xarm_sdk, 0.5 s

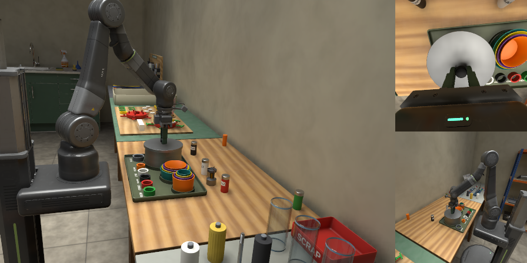R 408 110 117, 0 0 -100, -1 -100 0, 27. Base. Camera 142 -1135 533, 31 91 -28, 95 -30 6
arm.set_servo_cartesian([408.0, 109.5, 117.2, 179.8, 0.1, -0.3])
arm.set_gripper_position(206)
base.move(0.0, 0.0, 0.0)

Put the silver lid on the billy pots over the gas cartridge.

arm.set_servo_cartesian([408.0, 109.7, 119.0, 179.9, 0.1, -0.3])
arm.set_gripper_position(321)
base.move(0.0, 0.2, 0.0)
